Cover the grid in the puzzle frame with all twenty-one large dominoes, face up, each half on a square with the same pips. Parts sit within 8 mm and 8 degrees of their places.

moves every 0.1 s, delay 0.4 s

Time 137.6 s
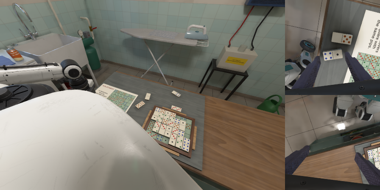C545 R579570235500600500433500574128e610514168 L433623335501600500505500600069e380537284 E549546

L500517500
L500512500500500501486
L500506500
hold
hold
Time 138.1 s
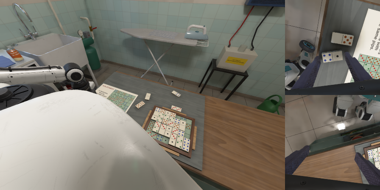C545 R579570235500600500433500574128e610514168 L433628335500600500504500600069e381537286 E549546

hold
hold
L500498500e499503497
L500487500e498501491
L502478500500501500500e499498493
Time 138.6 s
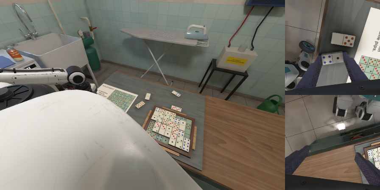C545 R579570235500600500433500574128e610514168 L433630335500600500504500600059e381537288 E549546

L512482501500506500500e500499504
L524490501500513500500
L539494501500521500500
L550495499500528500500
L557495495500531500500
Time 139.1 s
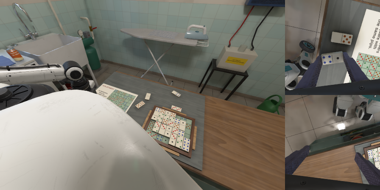C545 R579570235500600500433500574128e610514168 L434624335500600500506500600059e381537286 E549546

L559496491499532499500
L559498488499533499500
L559499485500533499500
L557500480500533499500
L556500477500533499500
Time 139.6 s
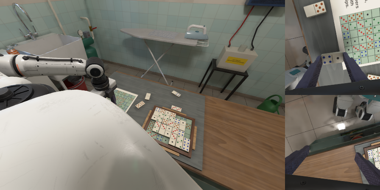C545 R579570235500600500433500574128e610514168 L459621334499600500552500586059e388537307 E549546

L554501474500533499500e563502539
L553502471500533499500
L551502468500533499500
L548503464499532500500
L543503463499531499500
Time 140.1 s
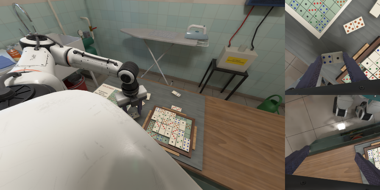C545 R579570235500600500433500574128e610514168 L491620324499600500593500538059e415540336 E549546

L538502465499528499500
L528501473500521499500
L517501481500513499500e527499498
L508501490499506499500
hold
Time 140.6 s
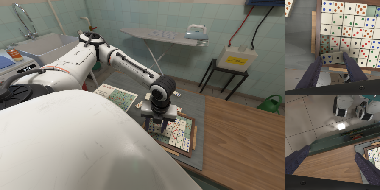C545 R579570235500600500433500574128e610514168 L517622305499600500597501477059e454541348 E549546

hold
L499500501500500500500
hold
hold
L500505500
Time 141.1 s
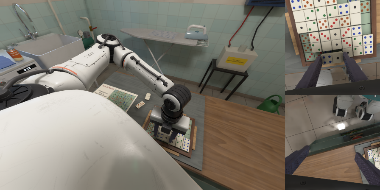C545 R579570235500600500433500574128e610514168 L524623298500600500592500460059e468542347 E549546

L500510500
L501509501
L503506502
L503504502499500497500
L501502501498500495500
L500501500497500493500
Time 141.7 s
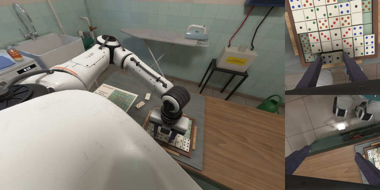C545 R579570235500600500433500574128e610514168 L524625298500600500592500460059e468543347 E549546

L500502499497500492510
L500501500498500495500
hold
hold
hold
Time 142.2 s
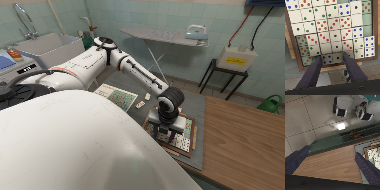C545 R579570235500600500433500574128e610514168 L524627299507600497592493460059e463545348 E549546

hold
hold
hold
L500495500500500501500
L498489502501499502500
L494487510501494503500
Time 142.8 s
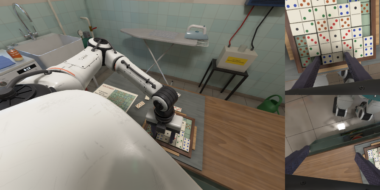C545 R579570235500600500433500574128e610514168 L524627299511599495591488461069e459545348 E549546

L489489520500487502500
L483492533499479502500
L477493543499473503500
L474496549499470504500
L474499551499468503500
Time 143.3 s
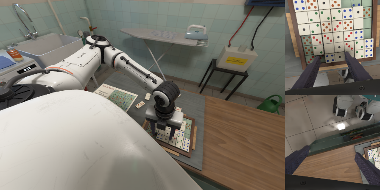C545 R579570235500600500433500574128e610514168 L523623302508600497594491467069e458543348 E549546

L473502552500467503500
L473504551500468504500
L474505548501470503500e478497492
L477505543501473503500e484496494
L483504533501479502500
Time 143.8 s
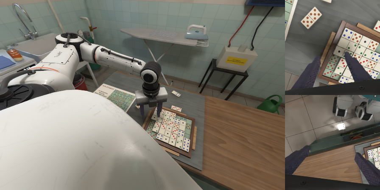C545 R579570235500600500433500574128e610514168 L509621327505600498598496521069e436541345 E549546

L489503522501486501500
L494502511501494501500
hold
hold
hold
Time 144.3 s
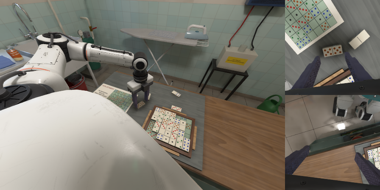C545 R579570235500600500433500574128e610514168 L497623350501600499576500565069e424539341 E549546

L500509500
L500517500
L501517500
L501511500500500500486
L500506500
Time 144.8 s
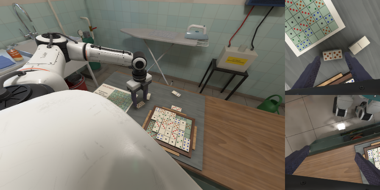C545 R579570235500600500433500574128e610514168 L496624351500600500574500568069e424540341 E549546

hold
hold
hold
hold
L500497500
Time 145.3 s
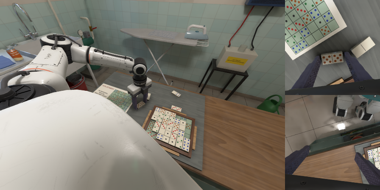C545 R579570235500600500433500574128e610514168 L496630351500600500574500567069e425541341 E549546

L500487500
L501478498500499500500
L504479489500496500500
L509486477500492500500
L516492462500487500500
L521495449500483500500e523500509
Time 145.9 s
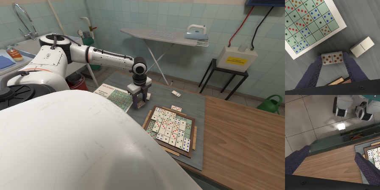C545 R579570235500600500433500574128e610514168 L496628351500600500574500567059e425541341 E549546

L523500443500481501500e534501512
L522504446499482500500e538502511
L516506459499486500500
L510503475499491499500
L505501488499495499500
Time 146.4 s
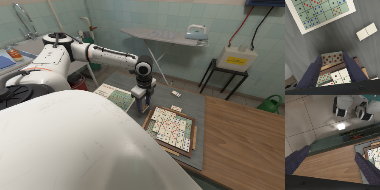C545 R579570235500600500433500574128e610514168 L503621335500600501560499580059e430540343 E549546

L501501496
hold
hold
L500505501
L499510501500501500500
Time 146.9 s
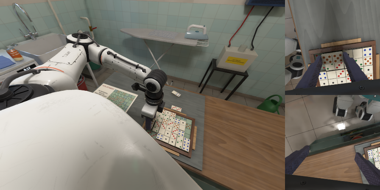C545 R579570235500600500433500574128e610514168 L511622316500600501540499592059e444541347 E549546

L502509501
L504506500
L504504500502500499500
L502502500505500498500
L500502500507500497500
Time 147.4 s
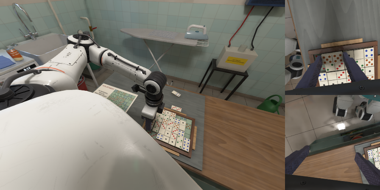C545 R579570235500600500433500574128e610514168 L511625316500600500540500591059e444542347 E549546

L500502500507500496510
L500501500505500498500
hold
L500500499500500500500
hold
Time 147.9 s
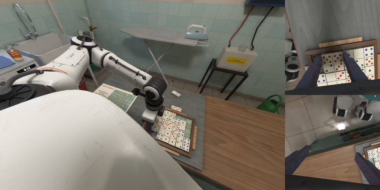C545 R579570235500600500433500574128e610514168 L512627316503600507540493591059e446544347 E549546

hold
hold
hold
L499494500499500501500
L499488502498500501500
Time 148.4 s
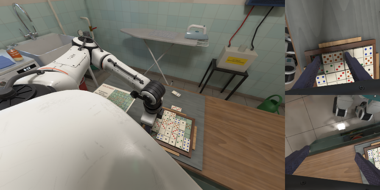C545 R579570235500600500433500574128e610514168 L512627316505599511540488591069e446544347 E549546

L499488510498499501500
L499490521498498501500
L499491533498497500500
L498493543498496500500
L498496549498496501500
L497499552498496501500
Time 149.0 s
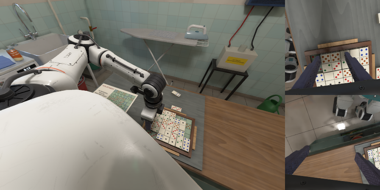C545 R579570235500600500433500574128e610514168 L511623319503600509540491591069e444542347 E549546

L497502552498496501500e495497499
L497504552498496501500e503496501
L498505549498496501500
L498505544499496501500
L498504533500497501500
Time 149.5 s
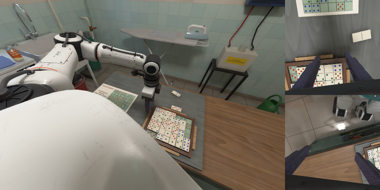C545 R579570235500600500433500574128e610514168 L510620345502600504533496594069e435540345 E549546

L499503522500498500500
L500501510
L500500503
hold
hold
